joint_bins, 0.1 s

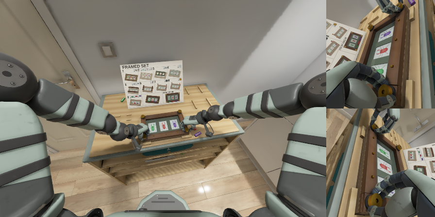R joints 135 22 9 113 -14 -14 -73, 466 -136 914, -1 0 -100, 39 92 0, 16, tips 9 25 104, 21 52 105, 5 55 105, -8 34 51. L joints 141 11 15 133 -1 22 -33, 423 101 911, 0 0 -100, -84 55 0, 16, tips 15 -25 104, 20 -53 105, 5 -55 105, -8 -34 51. Torso joints 717. Base. Head 0 47. Camera 133 -2 1450, 68 0 -73, 0 -100 0

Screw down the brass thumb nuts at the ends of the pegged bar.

132 124 131 139 140 154 159 1 128 128 128 128 128 128 128 128 128 128 128 127 124 134 124 117 115 100 90 5 128 128 128 128 128 128 128 128 128 128 128 128 128 128 128 128 128 128
